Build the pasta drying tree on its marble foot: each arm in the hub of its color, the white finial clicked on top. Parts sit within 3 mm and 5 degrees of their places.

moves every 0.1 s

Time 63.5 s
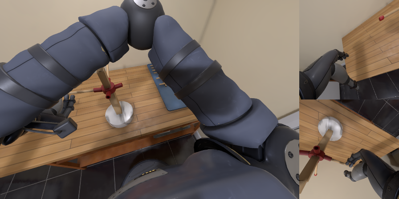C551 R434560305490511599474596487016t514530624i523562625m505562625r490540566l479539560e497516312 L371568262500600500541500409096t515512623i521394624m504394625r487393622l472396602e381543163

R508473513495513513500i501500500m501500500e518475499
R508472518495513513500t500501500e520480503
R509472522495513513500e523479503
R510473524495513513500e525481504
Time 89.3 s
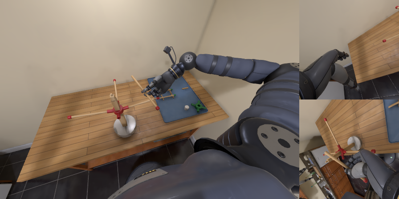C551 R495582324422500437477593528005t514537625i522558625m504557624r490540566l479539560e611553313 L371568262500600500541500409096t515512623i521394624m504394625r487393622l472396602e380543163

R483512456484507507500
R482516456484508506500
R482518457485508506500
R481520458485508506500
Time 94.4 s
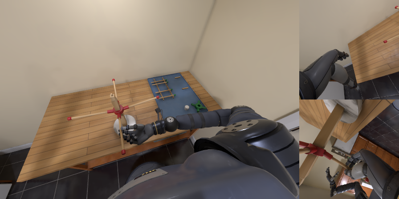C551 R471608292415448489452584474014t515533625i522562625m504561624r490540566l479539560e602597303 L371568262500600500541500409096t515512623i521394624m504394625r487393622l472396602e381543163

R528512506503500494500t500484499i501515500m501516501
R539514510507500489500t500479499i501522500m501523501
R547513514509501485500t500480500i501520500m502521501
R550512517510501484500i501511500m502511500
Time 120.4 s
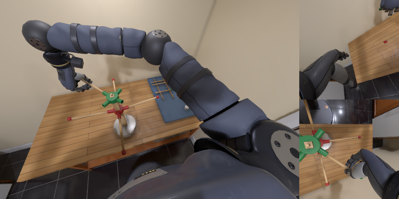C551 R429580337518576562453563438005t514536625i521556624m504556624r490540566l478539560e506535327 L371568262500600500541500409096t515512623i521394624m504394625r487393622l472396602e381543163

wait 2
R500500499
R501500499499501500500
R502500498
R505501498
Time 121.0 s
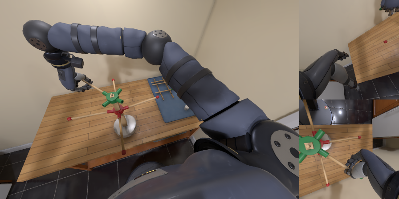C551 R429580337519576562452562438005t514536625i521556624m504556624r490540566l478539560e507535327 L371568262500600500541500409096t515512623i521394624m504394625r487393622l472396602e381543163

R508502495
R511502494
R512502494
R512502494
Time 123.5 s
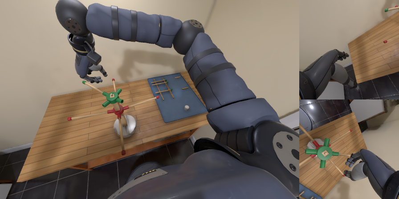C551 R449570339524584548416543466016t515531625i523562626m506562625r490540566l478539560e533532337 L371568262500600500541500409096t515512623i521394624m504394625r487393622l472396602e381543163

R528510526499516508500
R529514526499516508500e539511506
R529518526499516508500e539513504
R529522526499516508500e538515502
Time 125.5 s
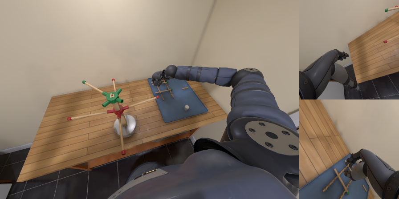C551 R517631391508598518437491577016t515531625i523562626m506562625r490540566l478539560e596566325 L370568262500600500541500409096t515512623i521394624m504394625r487393622l472396602e380543163

R532527519499516508500
R530527518500517507500
R527526516500516507500
R520523512499514507500
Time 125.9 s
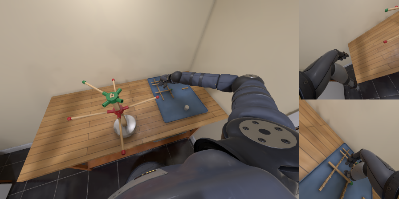C551 R530643399501599516459486590016t515531625i523562626m506562625r490540566l478539560e599571322 L370568262500600500541500409096t515512623i521394624m504394625r487393622l472396602e380543163

R514519508500511506500e498507499
R507514504500508504500e498504500
R504509502500506502500e498505500
R502506501500504501500
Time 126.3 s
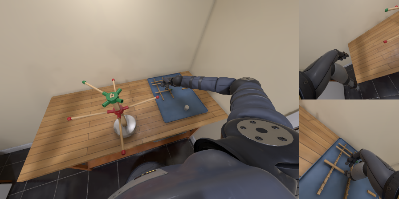C551 R534649401496599515472484595016t515531625i523562626m506562625r490540566l478539560e598574321 L370568262500600500541500409096t515512623i521394624m504394625r487393622l472396602e380543163

R501503501
R500502500
R500501500500500500500
hold
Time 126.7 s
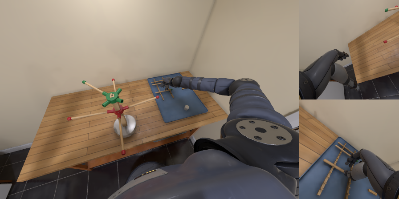C551 R534650402496599515474484595016t515531625i523562626m506562625r490540566l478539560e598575321 L370568262500600500541500409096t515512623i521394624m504394625r487393622l472396602e380543163

hold
hold
R499511499
R499522498
R500523499
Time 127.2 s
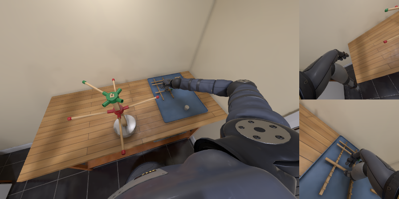C551 R534655401496599515474485595016t515531625i523562626m506562625r490540566l478539560e596577321 L370568262500600500541500409096t515512623i521394624m504394625r487393622l472396602e380543163

R500515500
R500507500
R500502500
hold
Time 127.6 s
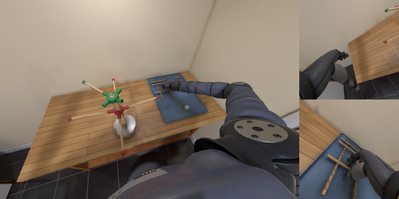C551 R534659401496599515474484595016t515531625i523562626m506562625r490540566l478539560e595579321 L370568262500600500541500409096t515512623i521394624m504394625r487393622l472396602e380543163

hold
Rt500506500i498498500m499497500
Ri498497500m499496499
Rt500506500i499497500m499495499
Rt500504499i499496499m499495498
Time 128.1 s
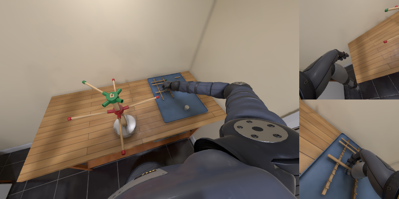C551 R534659401496599515474484595008t515536625i522559626m505559625r490540566l478539560e595579321 L370568262500600500541500409096t515512623i521394624m504394625r487393622l472396602e380543163

Rt501506499i499495499m499495498
Rt500507498i499494498m499494497
Rt500509497i500494498
Rt500510497
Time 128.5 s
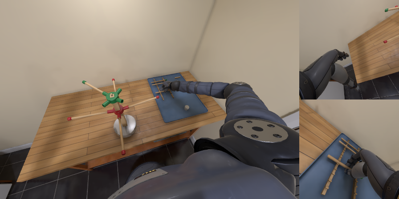C551 R534659401496599515474484595006t514536625i521557625m503557624r490540566l478539560e595579321 L370568262500600500541500409096t515512623i521394624m504394625r487393622l472396602e380543163

Rt500511497
Rm501495497
hold
hold
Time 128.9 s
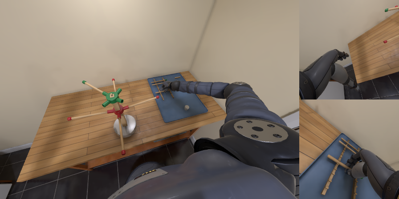C551 R534659401496599515474484595005t514537625i522557625m504557624r490540566l478539560e595579321 L370568262500600500541500409096t515512623i521394624m504394625r487393622l472396602e380543163

R500495500
R500490500
R500485500
R500484500500500501500
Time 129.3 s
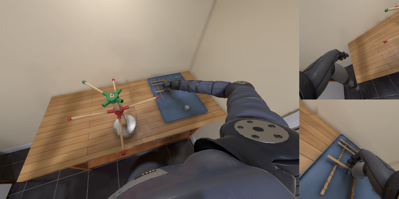C551 R534656401496599515474484595005t514536625i522557625m504557623r490540566l478539560e596578321 L370568262500600500541500409096t515512623i521394624m504394625r487393622l472396602e380543163

R500489500
hold
hold
hold
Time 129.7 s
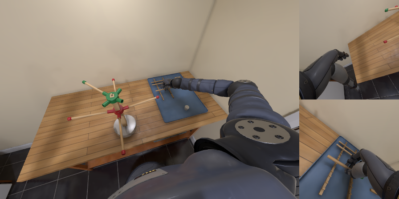C551 R534653401495599515474484595005t514536625i522557625m504557623r490540566l478539560e597576321 L370568262500600500541500409096t515512623i521394624m504394625r487393622l472396602e380543163

R498491499498498498500
R494480496497496497500
R487470492496494495500
R480466486494492494500
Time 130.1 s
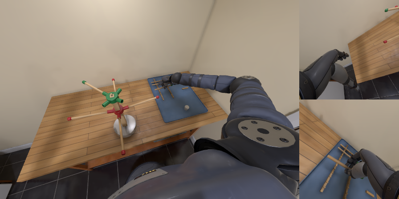C551 R530643398500599510467491594005t514536625i522557625m504557623r490540566l478539560e597572322 L370568262500600500541500409096t515512623i521394624m504394625r487393622l472396602e380543163

R474464482493491493500
R470464479493490492500e489483512
R467464477492489492500e485483514
R467465477492489491500
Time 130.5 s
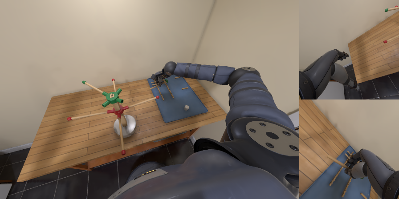C551 R517628389511599500452505588005t514536625i522557625m504557623r490540566l478539560e594565327 L370568262500600500541500409096t515512623i521394624m504394625r487393622l472396602e380543163

R468465477492489491500
R468464477493489492500
R469464477493489492500
R469463477493490491500
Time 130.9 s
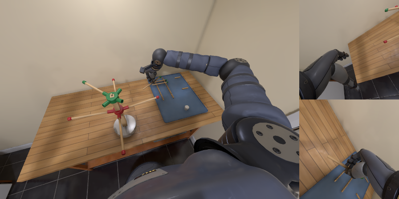C551 R504612378525597492440521577005t514536625i522557625m504557623r490540566l478539560e584560333 L370568262500600500541500409096t515512623i521394624m504394625r487393622l472396602e380543163

R470462477493490492500
R470462477493490493500e469480512
R471462478494490493500e467479511
R471462478495491493500e464479509
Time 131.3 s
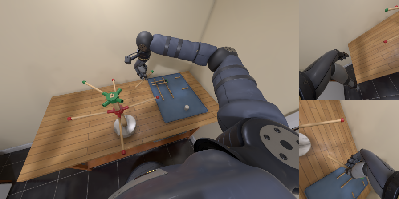C551 R492596368537592488433535565005t514536625i522557625m504557623r490540566l478539560e570552338 L371568262500600500541500409096t515512623i521394624m504394625r487393622l472396602e381543163

R471463477495491493500e465479506 Le500500500
R472464476495491494500
R475471477496492495500
R480479480497494496500
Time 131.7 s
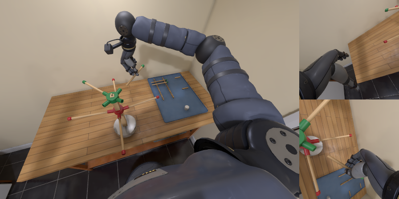C551 R480581358546588488429545554005t514536625i522557625m504557623r490540566l478539560e555543341 L371568262500600500541500409096t515512623i521394624m504394625r487393622l472396602e381543163

R486489484497495497500
R491494488498496498500
R495498493499498499500
R497500496499499499500
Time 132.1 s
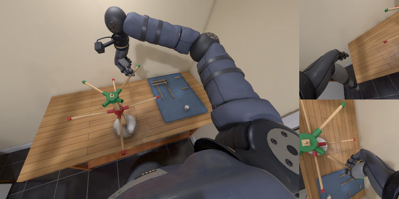C551 R477579354549586488428548549005t514536625i522557625m504557623r490540566l478539560e549541341 L371568262500600500541500409096t515512623i521394624m504394625r487393622l472396602e381543163

R498500497
hold
hold
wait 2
R499502498499500501500
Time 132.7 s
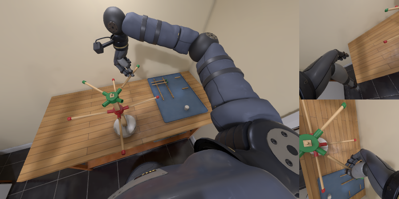C551 R476579353549586488428549549005t514536625i522557625m504557623r490540566l478539560e548541341 L370568262500600500541500409096t515512623i521394624m504394625r487393622l472396602e381543163

R497504496498501501500
R498503496
R499501498
R499500499
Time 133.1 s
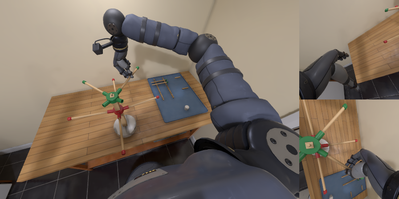C551 R475580352549586486428549549005t514536625i522557625m504557623r490540566l478539560e548542341 L370568262500600500541500409096t515512623i521394624m504394625r487393622l472396602e381543163

hold
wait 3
R501499499
R500499499500499500500
R499500498
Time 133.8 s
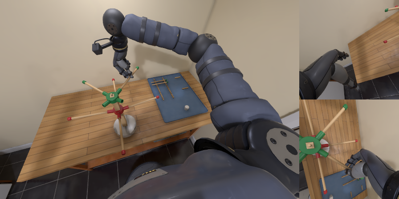C551 R475580351549586486427549548005t514536625i522557625m504557623r490540566l478539560e548542341 L370568262500600500541500409096t515512623i521394624m504394625r487393622l472396602e381543163

R498501495
R496501492
R494502489
R494502488
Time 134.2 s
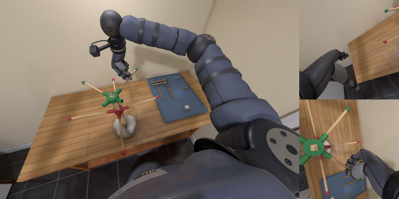C551 R474580348549586486427549548005t514536625i522557625m504557623r490540566l478539560e546542341 L370568262500600500541500409096t515512623i521394624m504394625r487393622l472396602e381543163

R494502489
R496501493
R498501497
hold
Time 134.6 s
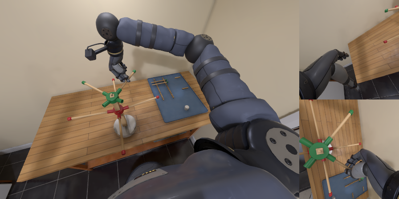C551 R472581345549586486427549548005t514536625i522557625m504557623r490540566l478539560e545542341 L371568262500600500541500409096t515512623i521394624m504394625r487393622l472396602e381543163

R500500499
hold
hold
hold
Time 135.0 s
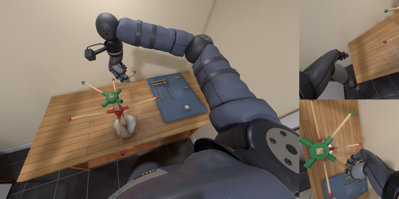C551 R472581345549586486427549548005t514536625i522557625m504557623r490540566l478539560e545542341 L371568262500600500541500409096t515512623i521394624m504394625r487393622l472396602e381543163

hold
R500499501t499503499i500496499m500497500
Rt500501500i500499500m500499500
R499498500t500499500i500501500m500501500
R498496500t500499500i500503500m500503500
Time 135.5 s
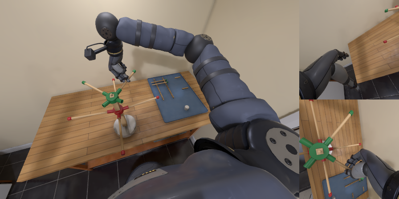C551 R471581345549586486427549548008t514534626i522557625m504557624r490540566l478539560e544542340 L370568262500600500541500409096t515512623i521394624m504394625r487393622l472396602e381543163

R496492501t500498500i500504500m500504500
R493488504500501501500t500497500i499504500m500504500
R488486515501504503500t500495499i500502500m501503500e491490498
R485488528501508505500t501497499i501501500m502500501e489492498
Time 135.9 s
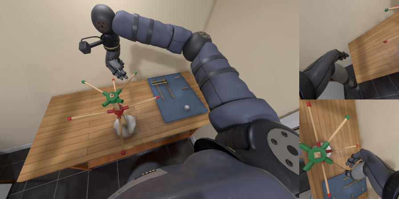C551 R468576348547587485428547550015t514531625i521562625m504562624r490540566l478539560e541540340 L370568262500600500541500409096t515512623i521394624m504394625r487393622l472396602e381543163

R490502538501510506500t501499499i502500500m502500501e495503500
R498518544500510507500e503512502
R507528545500510507500t500501500e510515503
R514531542501509507500i501501500
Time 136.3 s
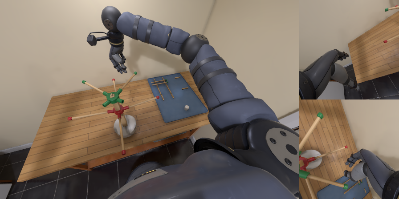C551 R466582365536591479432541561016t515531624i523562625m506562625r490540566l478539560e542543340 L371568262500600500541500409096t515512623i521394624m504394625r487393622l472396602e381543163

R520533538502509506500m500501500
R524533535503509506500
R528532532504508505500
R530531529504508505500
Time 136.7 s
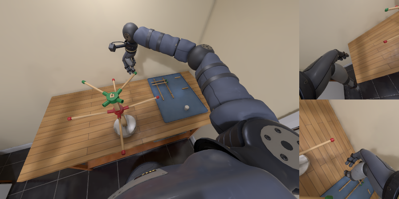C551 R476596381525594478437533571017t515531625i524563625m506562625r490540566l478539560e551552341 L371568262500600500541500409096t515512623i521394624m504394625r487393622l472396602e381543163

R532531528505508505500
R534530527505508505500
R535530526506508505500e530512495
R535530526507508505500
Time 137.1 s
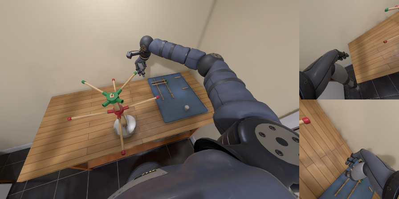C551 R490609393515597483444523580017t515531625i524563625m506563625r490540566l478539560e564558339 L370568262500600500541500409096t515512623i521394624m504394625r487393622l472396602e381543163

R535529526507508504500
R535529527507508504500
R534529527507507504500
R534529527508507504500
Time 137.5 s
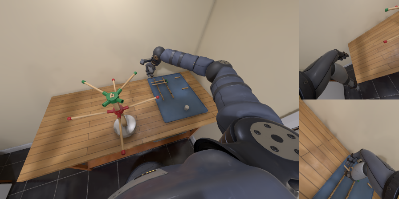C551 R504622405508599492453511588017t515531625i524563625m506563625r490540566l478539560e574565336 L370568262500600500541500409096t515512623i521394624m504394625r487393622l472396602e381543163

R534529528509508504500
R533530528509508505500
R531532527509508505500e506513494
R529533525509508504500
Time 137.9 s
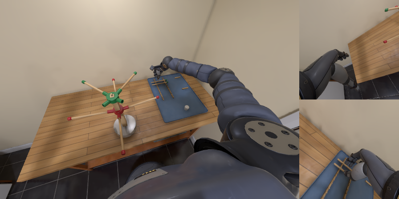C551 R518636418501600504464496593017t515531625i524563625m506563625r490540566l478539560e578571333 L370568262500600500541500409096t515512623i521394624m504394625r487393622l472396602e381543163

R524530520508507503500
R517526515506505503500
R510520509504504503500
R505516505503503502500
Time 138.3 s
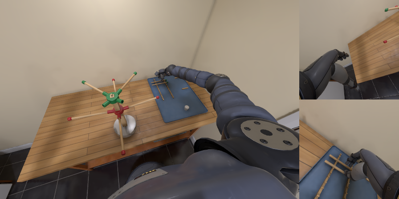C551 R527648425497599513472487595017t515531625i524563625m506563625r490540566l478539560e577578332 L370568262500600500541500409096t515512623i521394624m504394625r487393622l472396602e381543163

R502510502502502501500
R501506500
hold
hold
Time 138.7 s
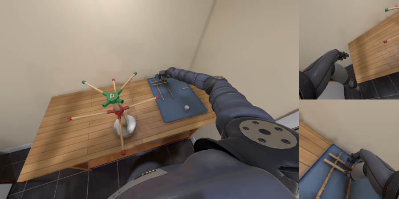C551 R527651426496599515474485595017t515531625i524563625m506563625r490540566l478539560e576579331 L370568262500600500541500409096t515512623i521394624m504394625r487393622l472396602e381543163

R500500500
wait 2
R499511501
R499522501
R499523500501501500500
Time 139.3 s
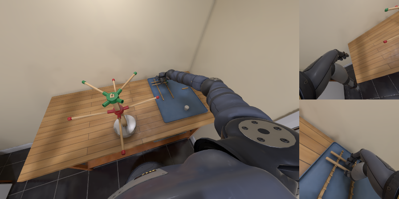C551 R527657426496599515474485595017t515531625i524563625m506563625r490540566l478539560e573582331 L370568262500600500541500409096t515512623i521394624m504394625r487393622l472396602e381543163

R500515501
R500507500500500501500
hold
R501500500500500500500
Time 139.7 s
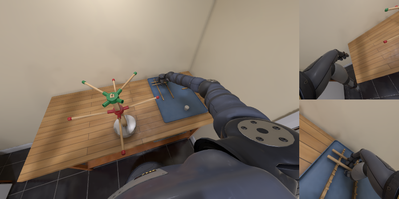C551 R527659426495599515474484595017t515531625i524563625m506563625r490540566l478539560e571584331 L370568262500600500541500409096t515512623i521394624m504394625r487393622l472396602e381543163

hold
Rt500505500i498498500m499497500
hold
Rt500505500i498498500m499496499
Rt501505500i499497500m499496499
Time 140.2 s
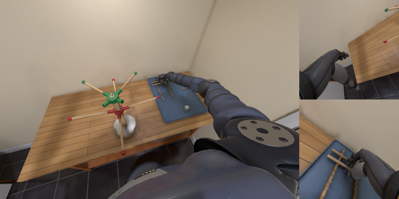C551 R527660426496599515474484595010t515536625i522561625m505560625r490540566l478539560e571584331 L370568262500600500541500409096t515512623i521394624m504394625r487393622l472396602e381543163

Rm499496499
Rt501508499i500496500m499496499
Rt501509498i500495499m499495499
Rt500508498i500494498m500495498
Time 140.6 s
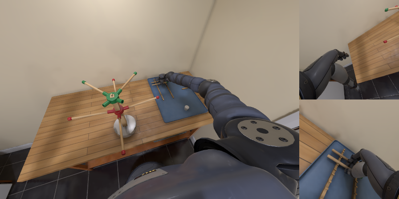C551 R527659426496599515474484595006t515537626i522558626m503558625r490540566l478539560e571584331 L370568262500600500541500409096t515512623i521394624m504394625r487393622l472396602e381543163

Rt499506498
Rt499504498i499495498m501495497
Rt498504499
hold
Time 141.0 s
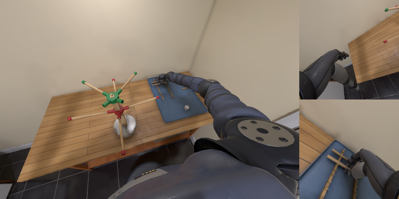C551 R527659426496599515474484595006t514535626i521556625m504556624r490540566l478539560e571584331 L370568262500600500541500409096t515512623i521394624m504394625r487393622l472396602e381543163

hold
R500495500
R500491500
R500486500
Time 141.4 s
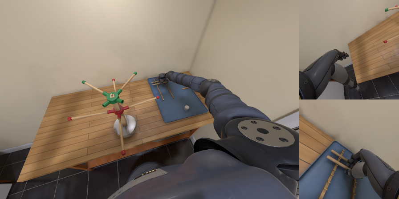C551 R527658426496599515474484595006t513534626i521556625m504556623r490540566l478539560e572583331 L370568262500600500541500409096t515512623i521394624m504394625r487393622l472396602e381543163

R500484499t499505498
R500489500
R500496500t499506498
Rt500509497
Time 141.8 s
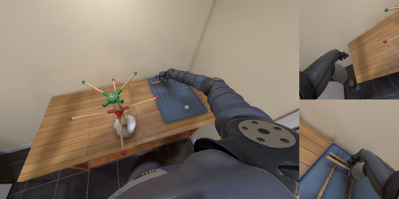C551 R527653426496599515474484595006t513534625i521555624m504555623r490540566l478539560e574581331 L370568262500600500541500409096t515512623i521394624m504394625r487393622l472396602e381543163

Rt500513496
R500499500t500513496
R500494499501497499500
R499487497503493498500e511490500
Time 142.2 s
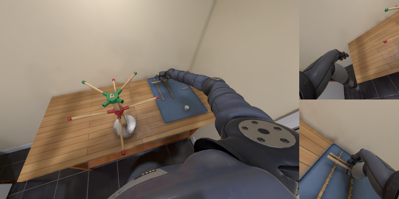C551 R527652426496599516473484595006t513536625i521556625m504556624r490540566l478539560e575581331 L370568262500600500541500409096t515512623i521394624m504394625r487393622l472396602e381543163

R498480492505489497500
R497475487506487496500
R495470483506485496500
R493467480507484496500
